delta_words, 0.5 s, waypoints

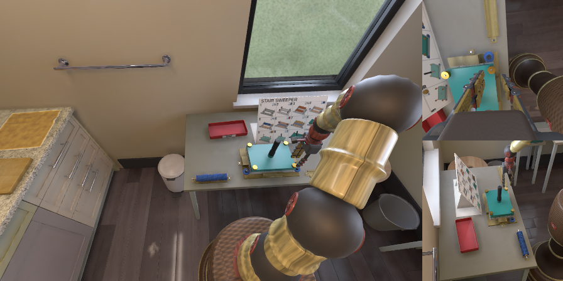R 452 801 478, 0 100 0, -1 0 -100, 42. Base. Camera 951, 0 80 60, 100 0 0

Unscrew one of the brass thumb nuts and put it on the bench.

R right 7 down 42 away 3 cw 5
